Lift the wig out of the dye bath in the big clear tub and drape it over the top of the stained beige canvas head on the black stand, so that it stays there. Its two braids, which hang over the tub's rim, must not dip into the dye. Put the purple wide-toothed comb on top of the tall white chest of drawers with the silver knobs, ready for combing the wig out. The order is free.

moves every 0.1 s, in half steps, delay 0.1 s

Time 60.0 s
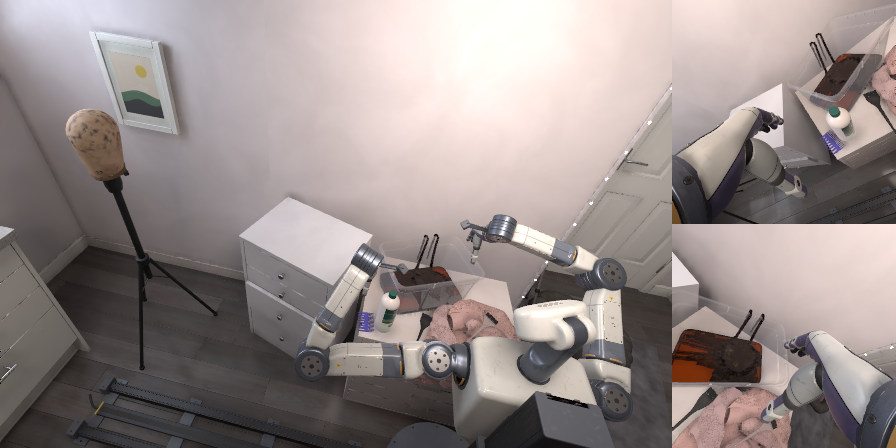C541 R640714473500600500521500598096t515488623i521606624m504606625r487607622l472604602e711682420 L541721438500600500478499402096t515512623i521394624m504394625r487393622l472396602e500734374

hold
E507490
E523465
E541436
E552419
E549424
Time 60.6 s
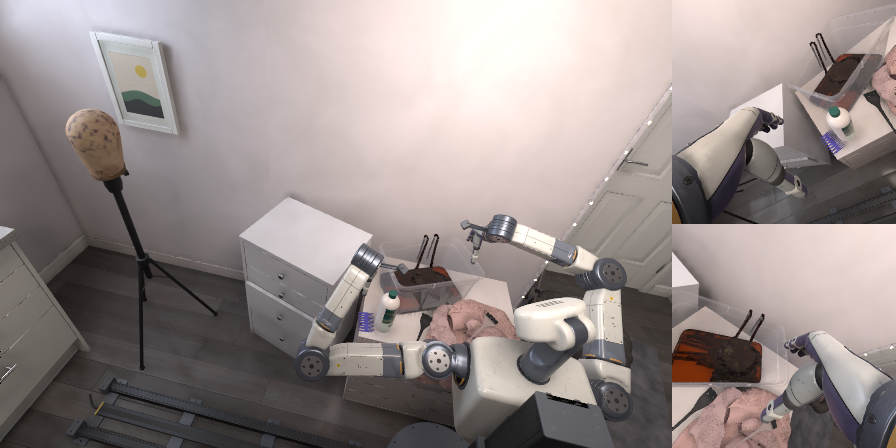C541 R640714473500600500521500598096t515488623i521606624m504606625r487607622l472604602e711682420 L541721438500600499478499402096t515512623i521394624m504394625r487393622l472396602e500734374

E533449
hold
hold
hold
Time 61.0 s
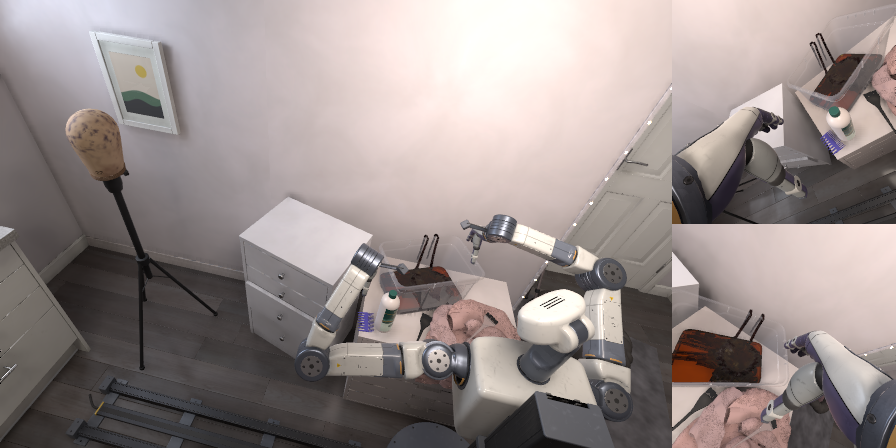C541 R640714473500600500521500598096t515488623i521606624m504606625r487607622l472604602e711682420 L541721438500600500478499402096t515512623i521394624m504394625r487393622l472396602e500734374

hold
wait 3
Li499500500m500508500r500503501
Li497500500m500530494r500525500l501510505
Li495500500m501553474r501555484l504540505
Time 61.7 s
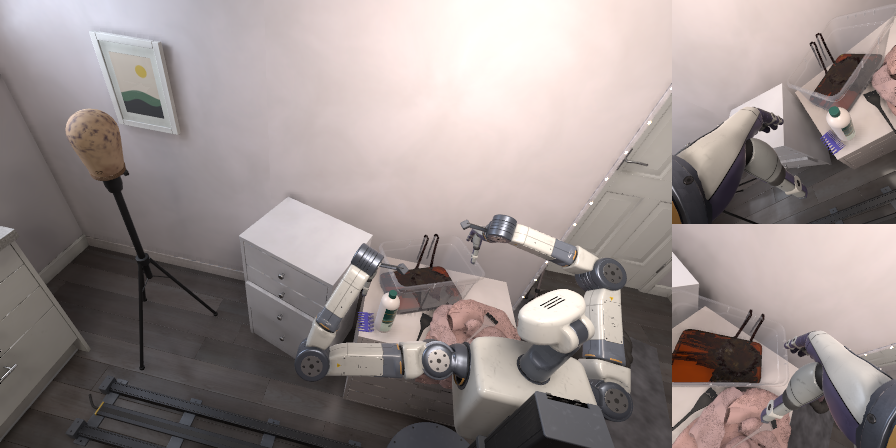C541 R640714473500600500521500598096t515488623i521606624m504606625r487607622l472604602e711682420 L541721438500600500479499402096t515512623i521394624m504398625r487395622l472396602e500734374

Li495500500m502552453r502560458l507563484
Lm502532456r503540445l506553458
Lr501514460l502526457
Lr501502483l501503471
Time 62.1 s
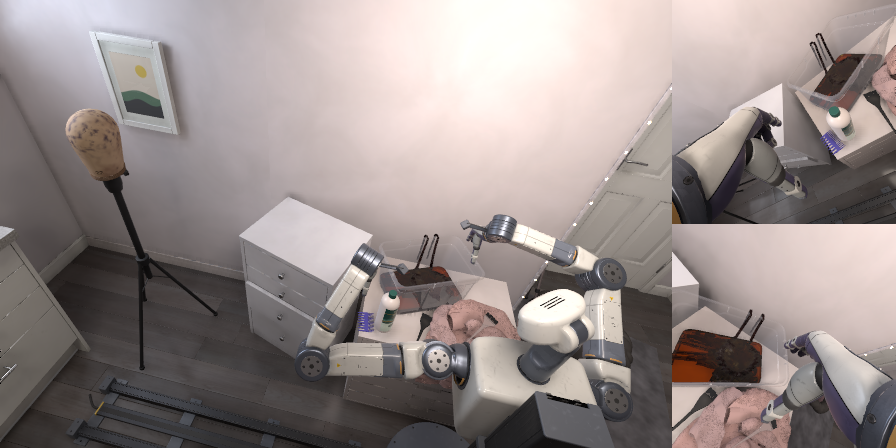C541 R640714473500600500521500598096t515488623i521606624m504606625r487607622l472604602e711682420 L541721438500600500479499402072t515512623i515395624m506456579r490460575l478462578e500734374

Lr500500496l500499489
R503500499 L501502503
R524500490 L501524514500498500500e502510496
R552500480 L504550531500494500500l501500499e503524495
